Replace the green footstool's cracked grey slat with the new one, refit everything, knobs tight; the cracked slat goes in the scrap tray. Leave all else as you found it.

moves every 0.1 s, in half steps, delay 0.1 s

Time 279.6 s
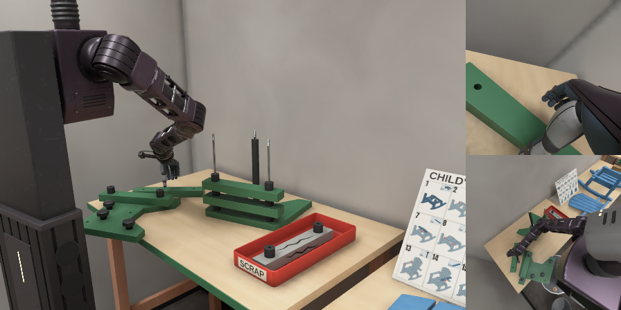C515 R432622620500600500509500600073t513496605i518582606m503582605r489583602l477581589e466548547

R499538498t500510499i500490499m500488500r500489500l499487501
R499536498t500509499i500490499m500489500r500489500l499493499
R497530499t500509500i500495500m500495500r500495500
R499524498t500499500i500495500m500495500r500495500
R499516498t500504500i500499500m500499500r500499500l500498500
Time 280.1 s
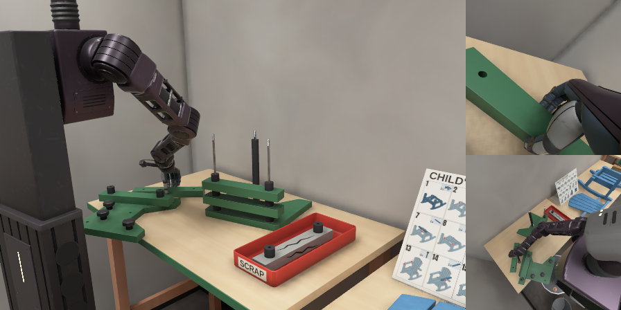C515 R432630620500600500509500600045t512509604i518567605m503567605r489567603l477565592e461552547

Rt501510499i499496500m500497499
Rt501518498i499494499m500497499r501498499l500499500
Rt501519497i500493499m500496499r501497499l500499500
Rt501519497i500492499m500495499
Rl500498500
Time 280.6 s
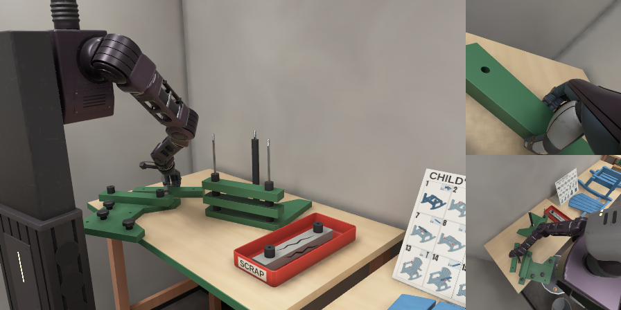C515 R432631620500600500508500600043t513510604i518566605m503566605r490566602l477565592e459552546

hold
R498496501
R498488501
R498476501
R499464498t499518497i500491499r500498500l501498500
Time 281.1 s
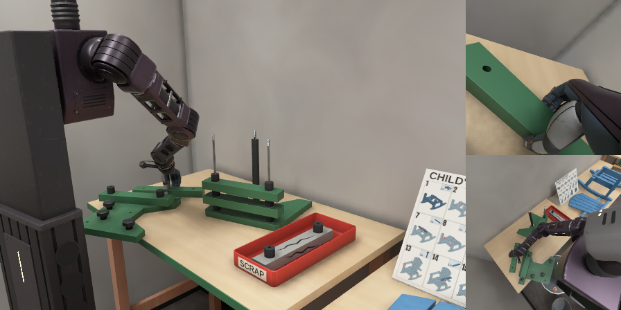C515 R432630620500600500509500600043t514510604i518566605m503566605r490566602l477564591e460552546

R499466498
hold
R497492499
Rt498518497
hold
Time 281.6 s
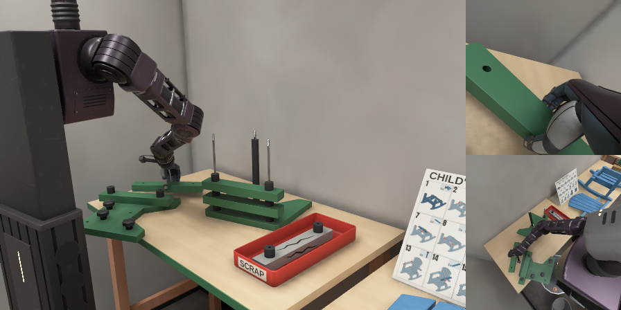C515 R432625620500600500509500600043t514510604i518566605m503566605r490566602l477564591e463550546

hold
hold
R500498500
R502498499
hold
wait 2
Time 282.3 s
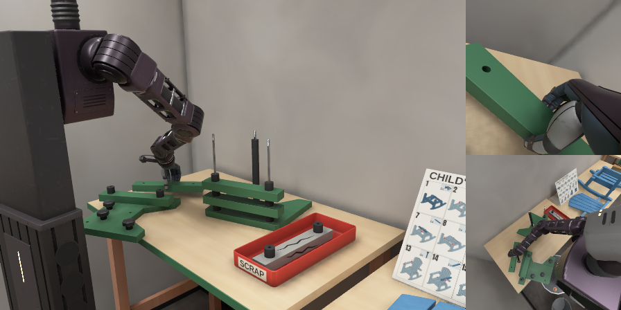C515 R433625620500600500509500600043t513510604i518566605m503566605r490566602l477564591e464550546

R497462499e521478505
R497422499e540458509
R499392498t497518497e552444508
R499380498e549440507
R497370499e544432511
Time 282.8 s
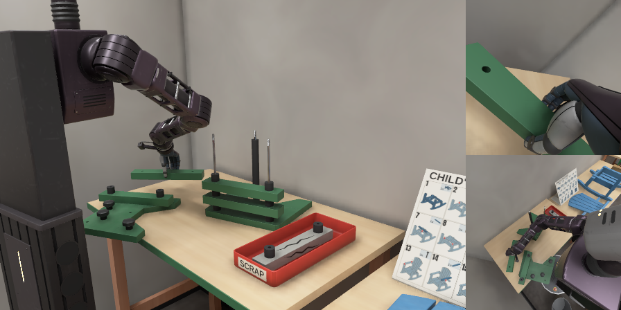C515 R433610620500600500509500600043t513510604i518566605m503566605r490566602l477564591e470543547

R497362499e541424513
R497362499e534424513
R497362499e528424512
R497366499e522422511
R497370499e518422509
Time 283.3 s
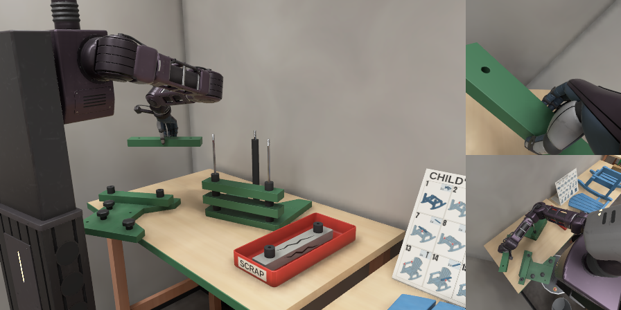C515 R433577620500600500509500600043t512510604i518566605m503566605r490566602l477565591e480526550

R497382499e512408511
R497402499e507414510
R497440499
hold
R497494499
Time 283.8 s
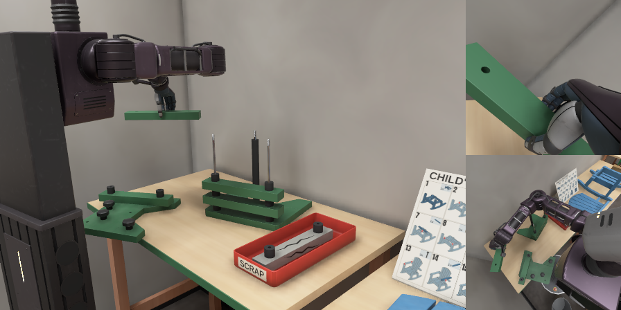C515 R432554620500600500509500600043t512510604i518566605m503566605r490566602l477565591e483507552

hold
Rt499518497r499497500
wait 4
B499497496
B498488486
R498496497 B495475470
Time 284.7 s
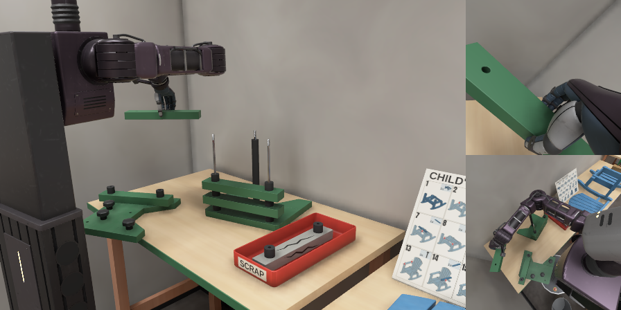C515 R433554620500600500509500600043t512510604i518566605m503566605r488566603l477565591e483507551

B492463455
B489453443
B487446435
B485442429
B486443429
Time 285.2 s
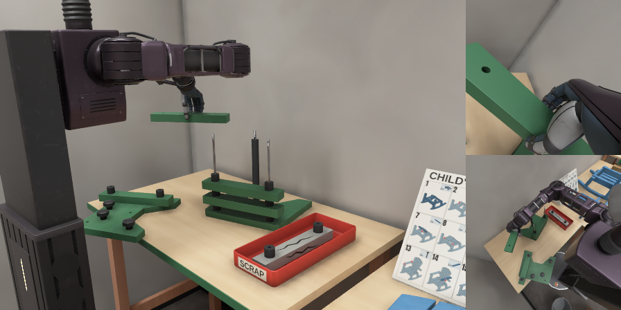C515 R464554594500600500526500597043t512510604i518566605m503566605r488566603l477565591e502507518

B486446432
B488451439
B490460450
B494470463
B497484480
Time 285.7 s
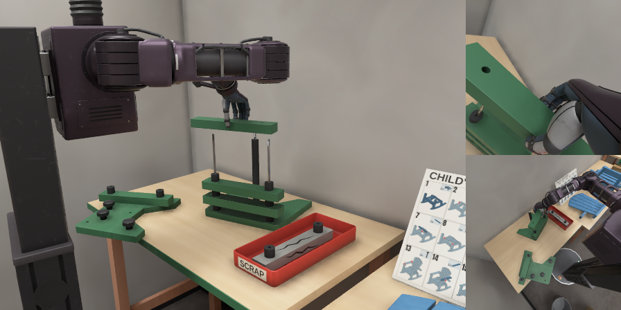C515 R500554550500600500548500588043t512510604i518566605m503566605r488566603l477565591e518507469

hold
R496500508
hold
hold
hold
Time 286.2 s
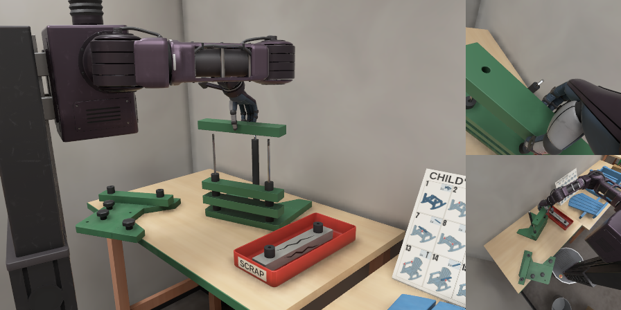C515 R503554545500600500550500586043t512510604i518566605m503566605r488566603l477565591e520507462

hold
Rt500518498l499498500
hold
hold
hold
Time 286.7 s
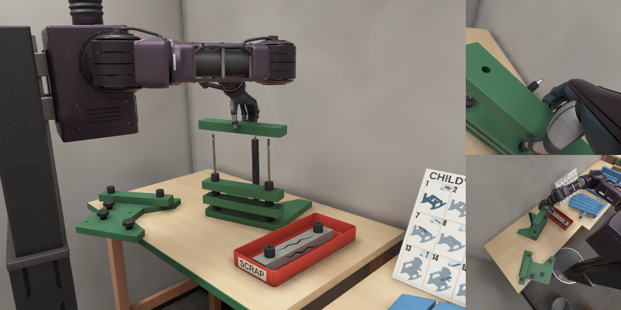C515 R504554544500600500551500586043t513510604i518566605m503566605r488566603l476564591e520507461

R496486522e493474522
R494480543499498498500t499518497l501498500
R493498546e481484543
R493522536e486506532
R496530519
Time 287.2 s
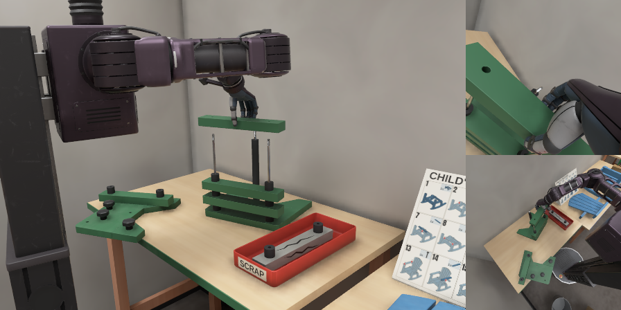C515 R503553550500600499550500587043t513510605i518566605m503566605r488566603l476564591e517503467

R497526507
R497514499
hold
R497498499
hold
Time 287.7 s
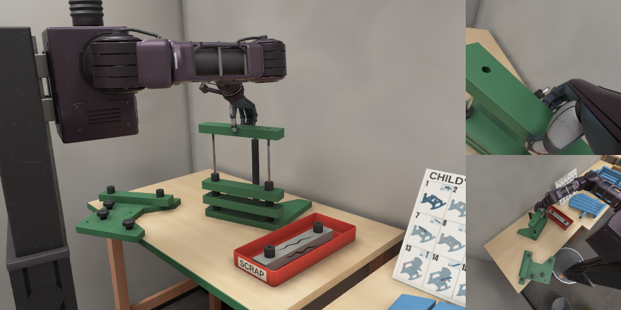C515 R503558553501600499550500587043t513510605i518566605m503566605r488566603l476564591e516506470

R497498499500498500500
hold
hold
R497496502
R498496504499502498500
hold
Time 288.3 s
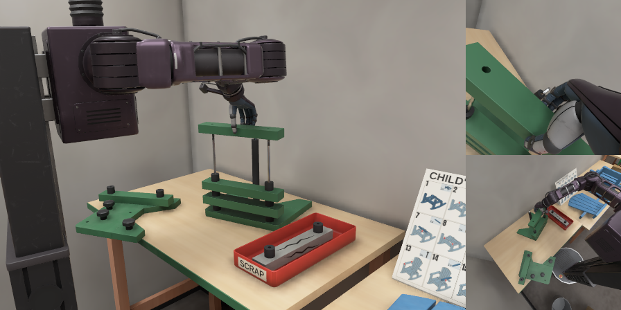C515 R503558553500600499549500587043t513510605i518566605m503566605r488566603l476564591e516506470

R497498502
hold
hold
Rt498518497m501495500r501497499
R497498499
R497500499498500501500
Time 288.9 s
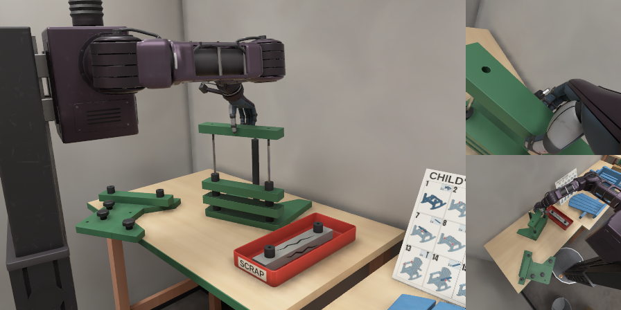C515 R503558554501600499550500587043t513510605i518566605m503566606r489566602l477564591e515506470

R497504499
R496506501
R496508501
R497508499
R497508499
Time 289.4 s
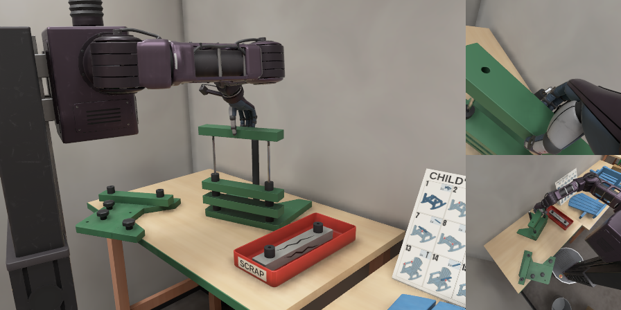C515 R503560554500600498550501587043t513510605i518566605m504566606r489566602l477564591e515507471

R497508499
R497508499
R497506499
R497504499
hold
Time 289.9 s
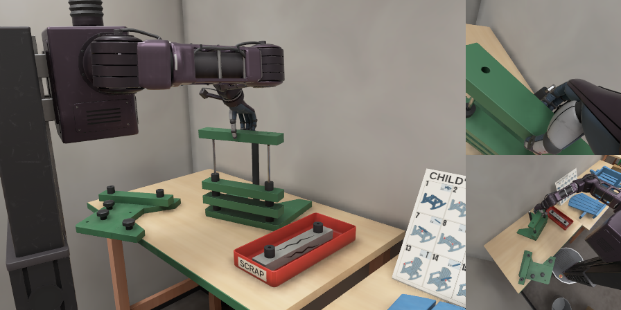C515 R503563554500600498550501587043t513510605i518566605m504566606r489566602l477564591e515509471

hold
R497498499
Rm500495499r500498500l501498500
R497500499
R497512499
R497528499
R497544499
R497552499e494530502
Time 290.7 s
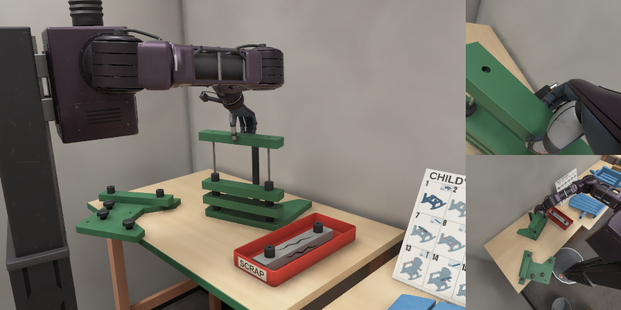C515 R503566554500600498550501587043t512510605i518566605m503566606r489566602l477564591e515511471

R497560499e492532503
R497562499e491536504
R497564499e490540502
R497560499e488538504
R497556499e488534504
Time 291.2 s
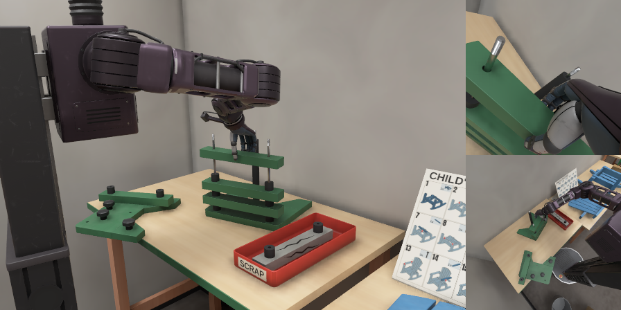C515 R503581554500600498550501587043t512510605i518566605m503566606r489566602l477564591e513520472

R497546499e490528502
R497536499e491522501
R497526499
hold
R497502499
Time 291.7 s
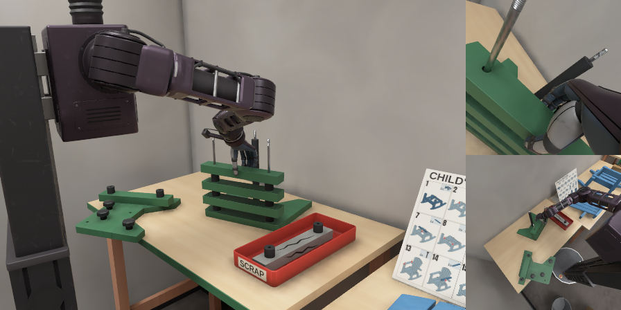C515 R503593554500600498550501587043t512510605i518566605m503566606r489566602l477563591e510527472

hold
hold
Rt499509499i500496499m500497499r500499500l499499500
Rt500499500i500499500m500499500r500499500l500499500
R497496499t500498500i500502500m500502500r500502500l500502500
R497490499t500496500i500504500m500505500r500505500l500504500
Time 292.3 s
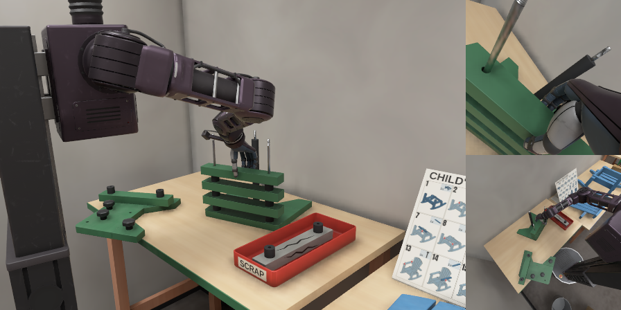C515 R503594554501600498550501587046t513508605i518566605m503566606r489566603l477563591e510527472

R499462498t500497500i500505500m500505500r500505500l500505500
R505430494501504502500m500505500r500505500l500505500
R522408482503514505500t500500499m500502500l501504500e530446477
R539400468506524508500t500501500r500501500l500505500e536444461
R551396457508530509500e539442444
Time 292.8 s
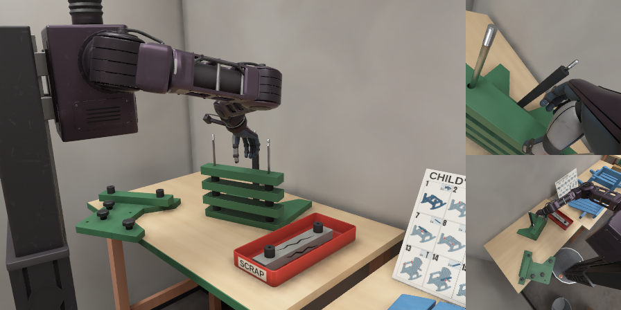C515 R505579551498600500555501583054t513506604i518571605m503572606r489572603l478571591e514521470

R557396453508534509500t500501500e533448443
R567404446510536510500t500501500e530452438
R577420439510536510500e528458427
R587448430511536509500
R593480423511536509500
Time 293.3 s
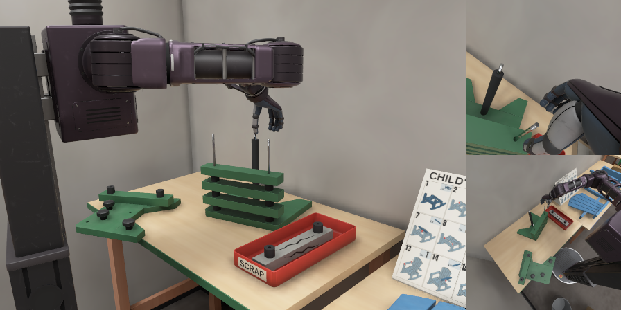C515 R523556538491599511578500563053t513507604i518572605m503572606r489572603l477574591e522508454

R590522426512538506500
R583558433513538505500
R562590449513538505500
R548610460514536503500e491566472
R536620468513534501500
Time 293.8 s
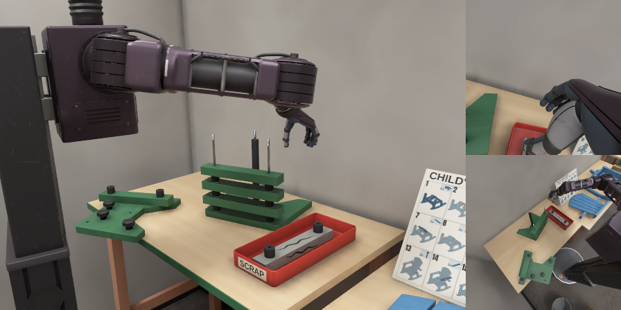C515 R544567522491596525594500534053t513507604i518572605m503572606r489572603l477574591e524515436

R531622471513534501500
R529622472513534501500
R529618475513532501500e471576503
R526608477513530501500e472564509
R521594481510526500500e472554512
